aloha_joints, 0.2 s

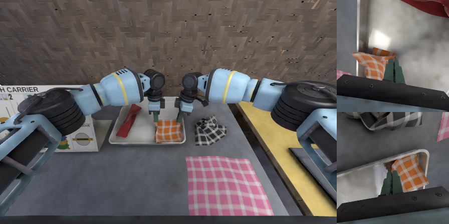R joints 117 17 -102 69 110 -75 -41, 569 -53 868, -16 23 -96, -99 -1 16, 3. L joints 111 11 -90 64 92 -93 -37, 570 63 869, -16 2 -99, 99 1 -16, 2. Torso joints 400. Base. Head 0 46. Camera 197 0 1305, 70 0 -72, 0 -100 0
[1.946, 0.190, -1.577, 1.112, 1.610, -1.619, -0.641, 0.02, 2.043, 0.291, -1.772, 1.204, 1.917, -1.306, -0.716, 0.02, 0.400, 0.000, 0.000, 0.000, 0.001, 0.799]

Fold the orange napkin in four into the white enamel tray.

[1.930, 0.147, -1.582, 1.005, 1.604, -1.622, -0.704, 0.00, 2.015, 0.254, -1.765, 1.103, 1.924, -1.327, -0.774, 0.00, 0.400, 0.000, 0.000, 0.000, 0.001, 0.799]
